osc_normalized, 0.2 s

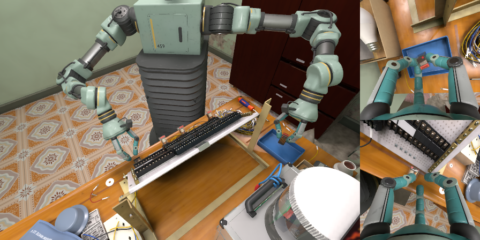R 540 -73 60, 42 46 -79, 74 -67 0, 22, tips 0 -19 147, 17 10 147, -17 10 147. L 398 490 79, 41 -22 -89, -51 -86 -2, 12, tips 0 22 145, 4 -9 142, -6 -9 142. Camera 846 217 631, -65 -18 -74, -19 98 -7

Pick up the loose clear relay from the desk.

[0.005, -0.003, -0.004, 0.000, 0.000, 0.000, 0.68, 0.000, 0.000, 0.000, 0.000, 0.000, 0.000, 0.000, 0.000, 0.000, -0.002, -0.010, 0.001, 0.000, 0.000, 0.000, 0.56, 0.000, 0.000, 0.000, 0.000, 0.000, 0.000, 0.000, 0.000, 0.000]
